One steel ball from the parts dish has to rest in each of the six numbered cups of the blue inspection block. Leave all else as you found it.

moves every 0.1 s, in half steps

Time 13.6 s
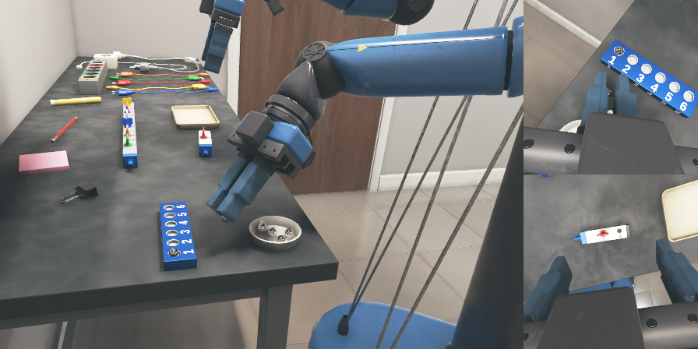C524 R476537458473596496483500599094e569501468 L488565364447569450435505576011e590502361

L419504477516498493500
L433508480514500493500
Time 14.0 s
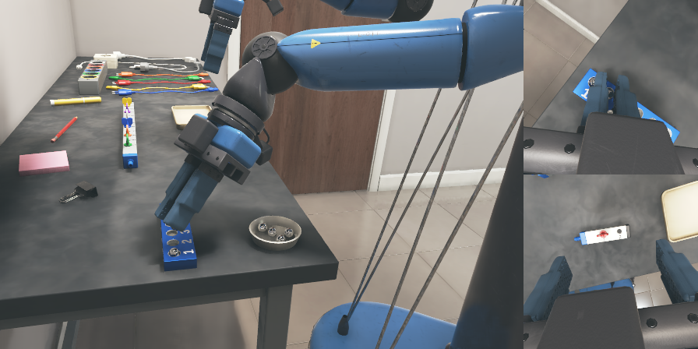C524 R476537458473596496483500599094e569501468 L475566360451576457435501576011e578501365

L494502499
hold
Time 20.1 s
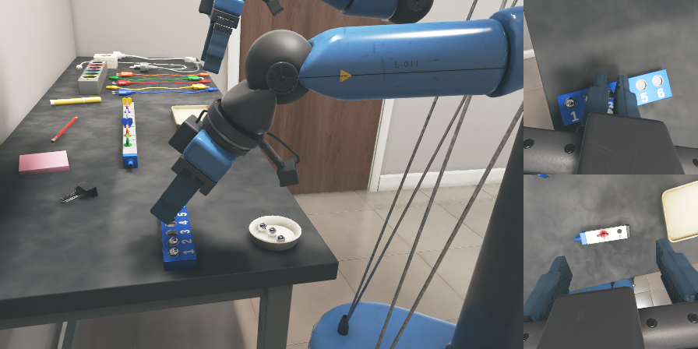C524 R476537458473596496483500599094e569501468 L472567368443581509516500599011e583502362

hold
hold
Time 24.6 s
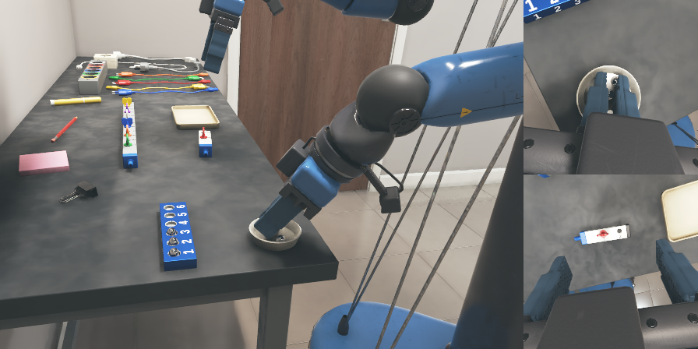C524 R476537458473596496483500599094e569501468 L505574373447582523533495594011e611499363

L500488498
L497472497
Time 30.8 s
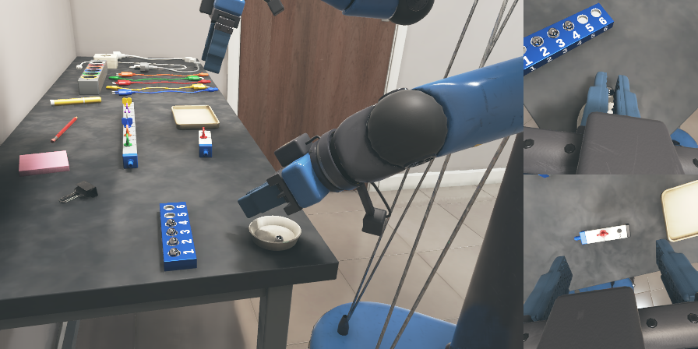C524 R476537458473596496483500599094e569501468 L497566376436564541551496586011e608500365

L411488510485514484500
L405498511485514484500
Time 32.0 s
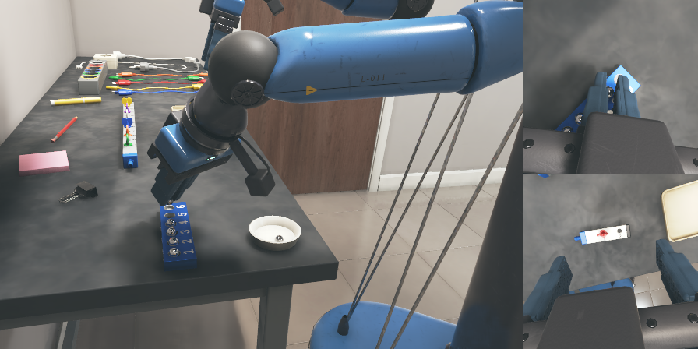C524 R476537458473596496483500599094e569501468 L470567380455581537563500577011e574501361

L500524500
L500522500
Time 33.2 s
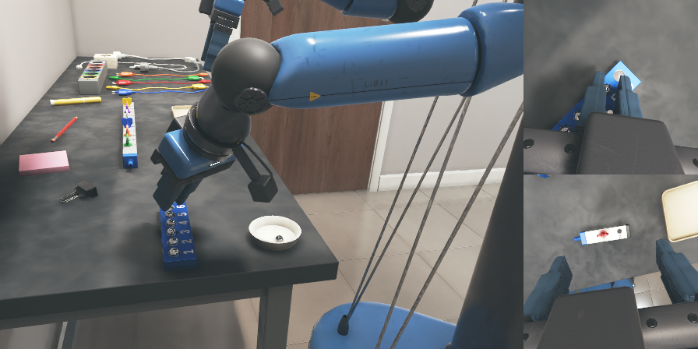C524 R476537458473596496483500599094e569501468 L473568379456581538565500576015e576501361

L587478481494522501500
L604490475494526501500
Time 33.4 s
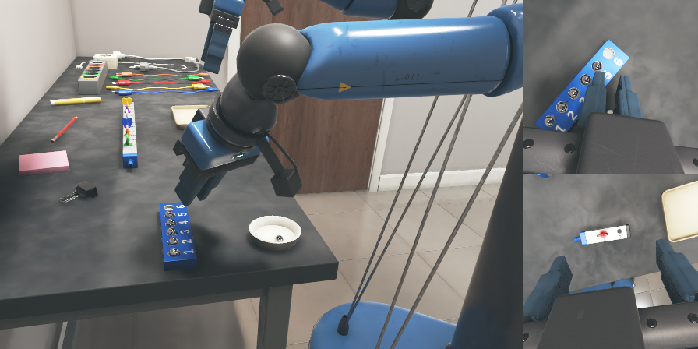C524 R476537458473596496483500599094e568501468 L482565377459582539571502570015e584502361

L611500475494526501500
L608506476494526501500
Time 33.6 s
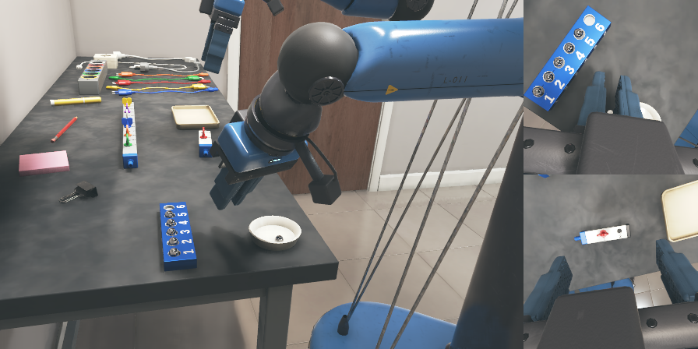C524 R476537458473596496483500599094e569501468 L491565375461583541576504565015e594502363

L589508480494524501500
L565510486496520499500
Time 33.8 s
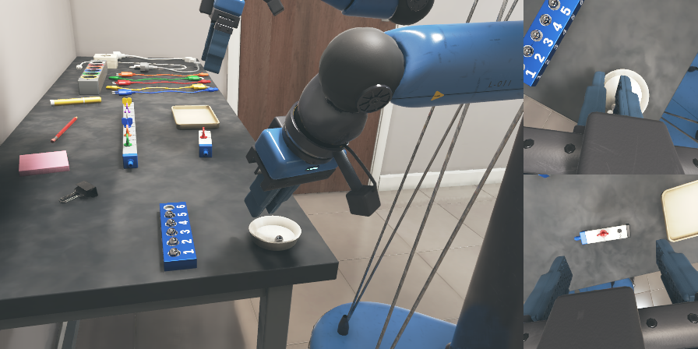C524 R476537458473596496483500599094e569501468 L502566372465584542582506557015e601501365

L534508494498512500500
L513502497498504500500
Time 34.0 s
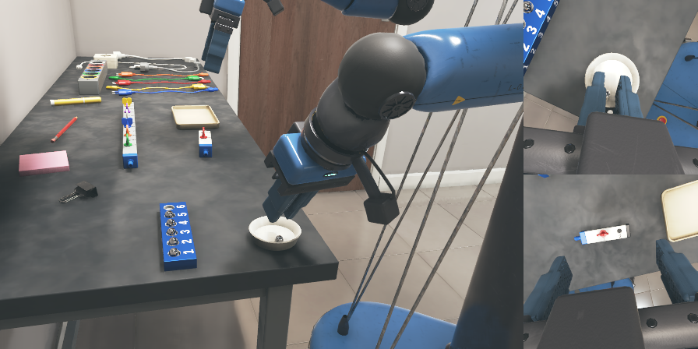C524 R476537458473596496483500599094e569501468 L509567371468584543586506551015e603500366

R500500500
L500500500
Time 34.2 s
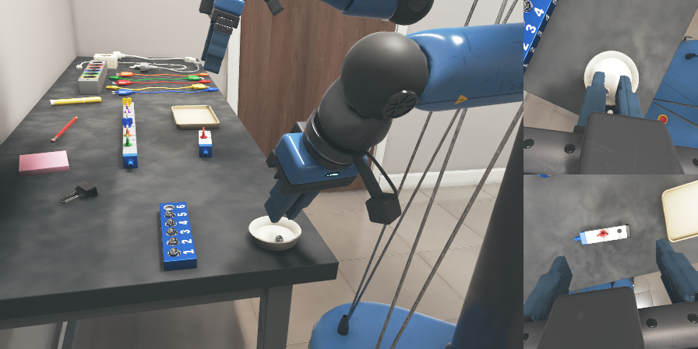C524 R476537458473596496483500599094e569501468 L509567371468585543586507551015e603500366

L500502500500500502500
L498514500499500512500
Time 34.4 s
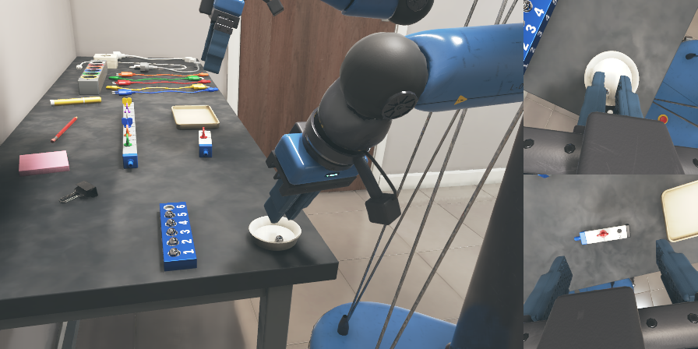C524 R476537458473596496483500599094e569501468 L509567371468584543586507551015e603500366

L498526500499500520500
L500526498501500515500
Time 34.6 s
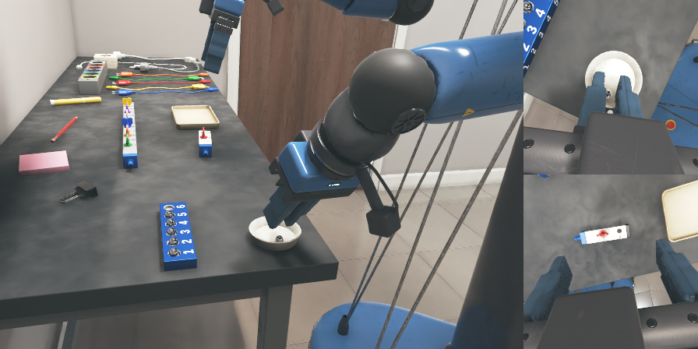C524 R476537458473596496483500599094e569501468 L508570371462582543585513551015e605500367

L499522498501500506500
L497516497
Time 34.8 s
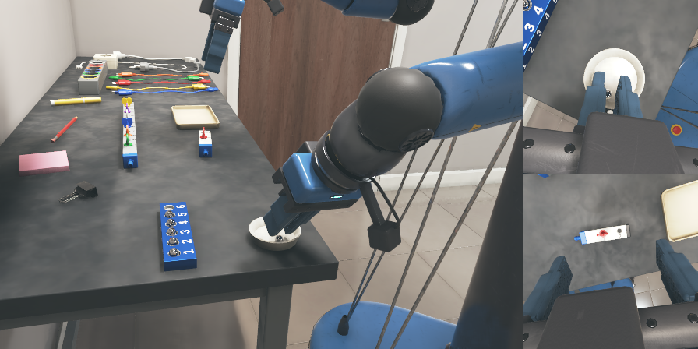C524 R476537458473596496483500599094e569501468 L508572370460581543585515551015e605500367

L499512498
L498506500
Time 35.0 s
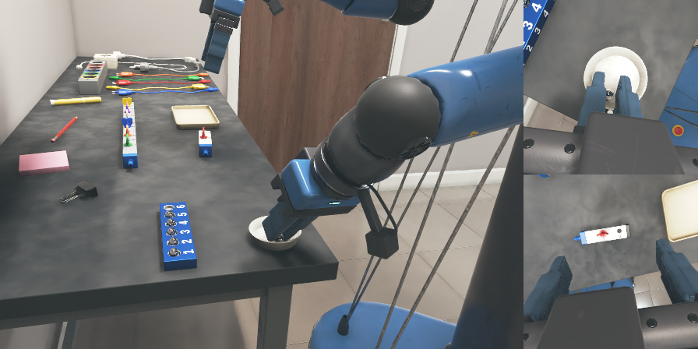C524 R476537458473596496483500599094e569501468 L508574370459581543585516551015e604500367

hold
L502500500
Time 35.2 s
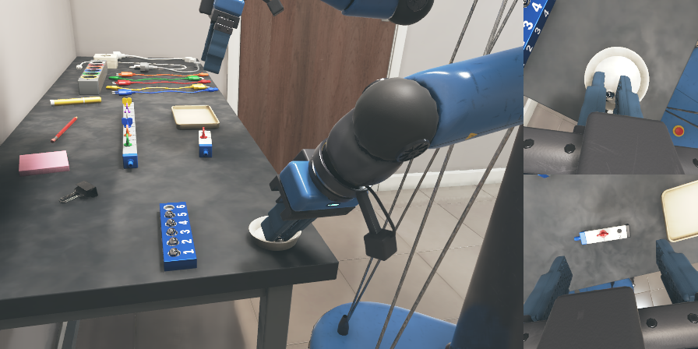C524 R476537458473596496483500599094e569501468 L508574370459581543585516551015e604500366

L502500500500500500496
hold
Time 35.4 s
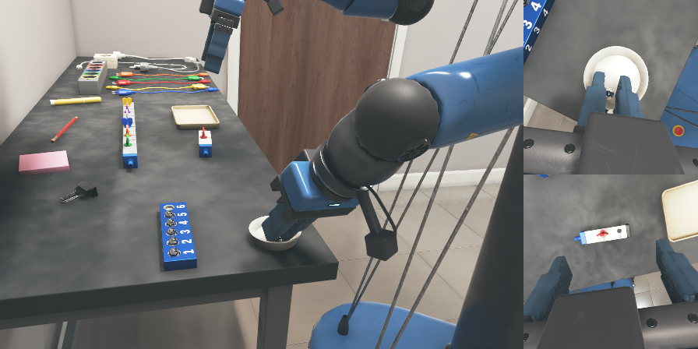C524 R476537458473596496483500599094e569501468 L508574370459581543585516551015e604500367

hold
hold
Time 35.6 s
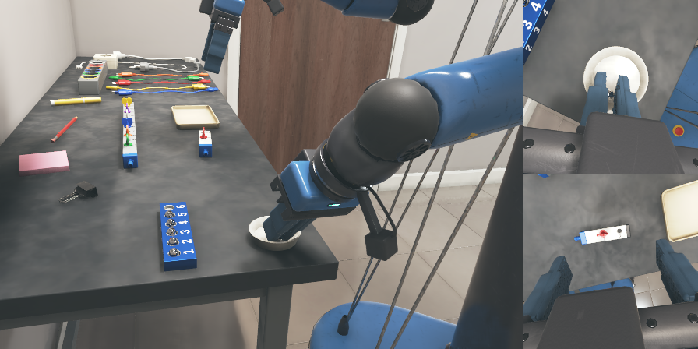C524 R476537458473596496483500599094e569501468 L508574370459581543585516551012e604500367

L500500500500500500497
hold
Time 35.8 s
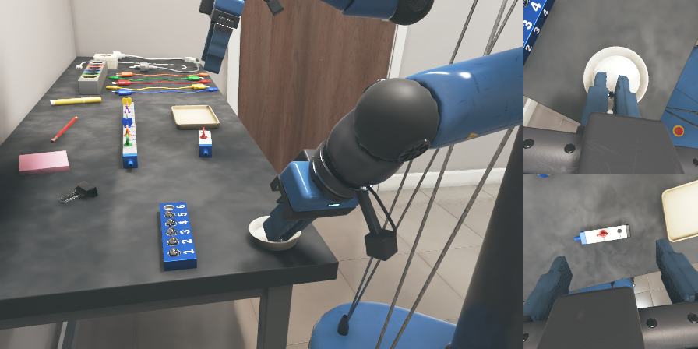C524 R476537458473596496483500599094e569501468 L508574370459581543585516551011e604500367

hold
hold
L502486500
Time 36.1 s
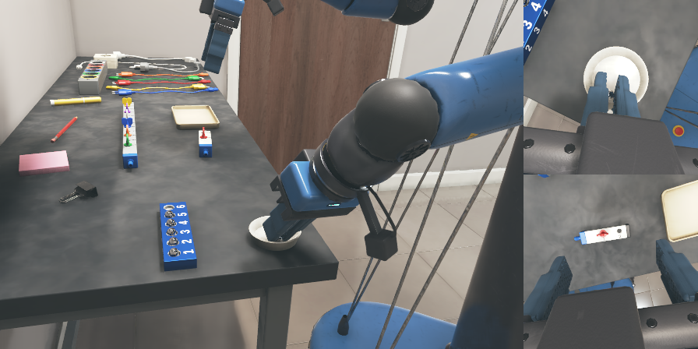C524 R476537458473596496483500599094e569501468 L508574370459581543585516551011e604500367

L501472504
L481466512500496498500
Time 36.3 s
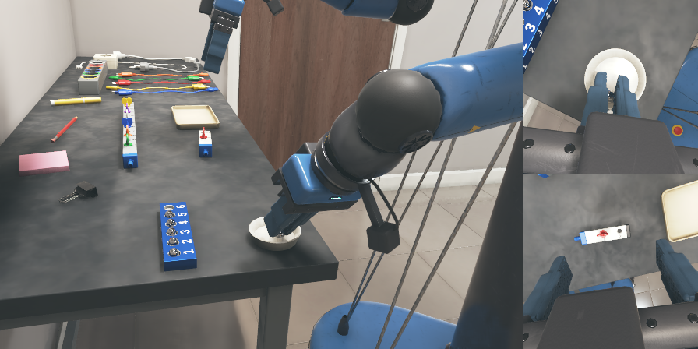C524 R476537458473596496483500599094e569501468 L508572370459581543585516551011e605500367

L457466519503490495500
L432474525506488493500
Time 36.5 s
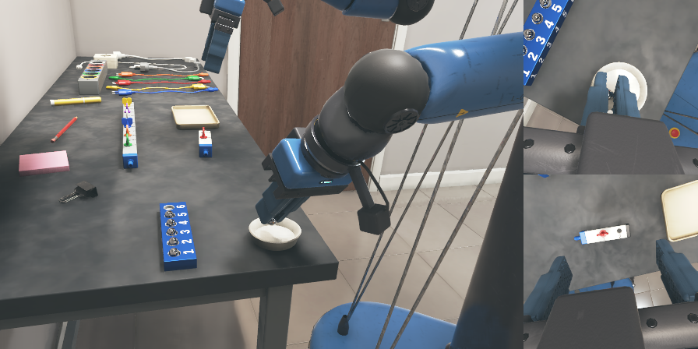C524 R476537458473596496483500599094e569501468 L504567373459581542583514554011e603500365

L419484530508486494500
L410492532508486494500
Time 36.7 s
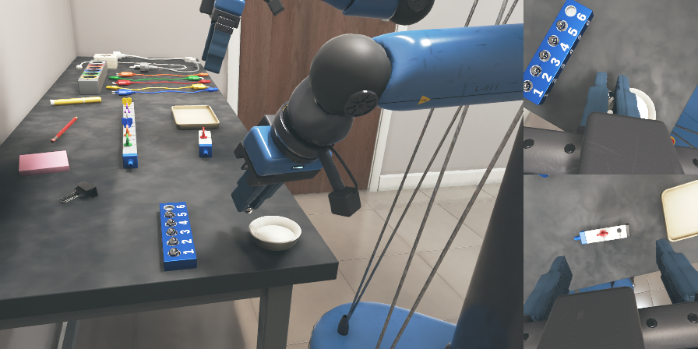C524 R476537458473596496483500599094e569501468 L495566376459581542580510559011e596501363

L410496532506486493500
L412500533505484495500
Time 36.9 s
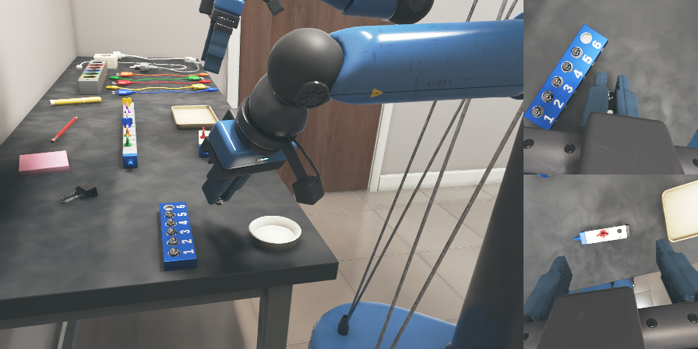C524 R476537458473596496483500599094e569501468 L485565380459581542577506563011e587502362

L417504530507484496500
L431508523507486496500
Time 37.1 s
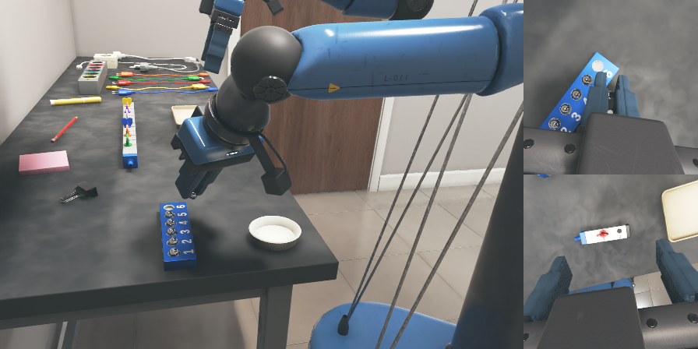C524 R476537458473596496483500599094e569501468 L475566383458581541573503568011e578501362

L449508517505490495500
L473506510503494497500
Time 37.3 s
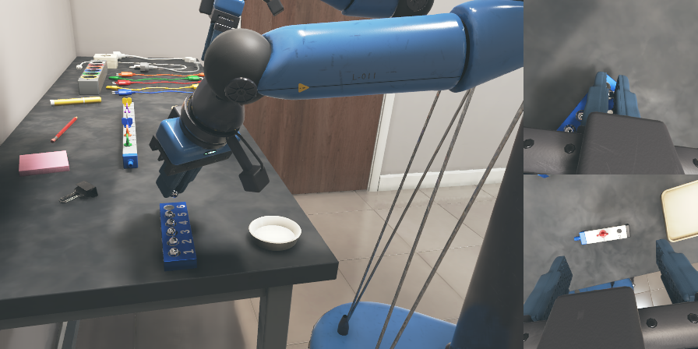C524 R476537458473596496483500599094e569501468 L469567386458581542571500571011e572500362

hold
hold
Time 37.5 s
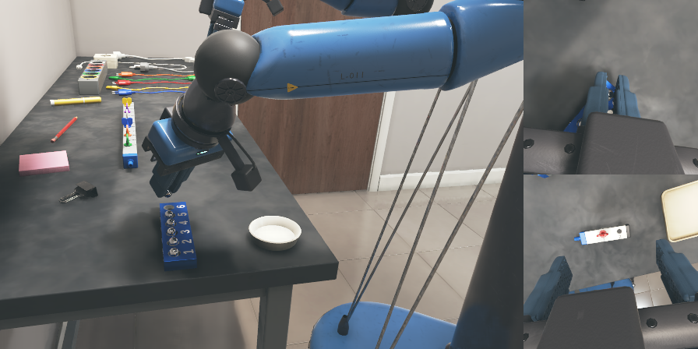C524 R476537458473596496483500599094e569501468 L468567386458581541570500572011e570500362

hold
hold
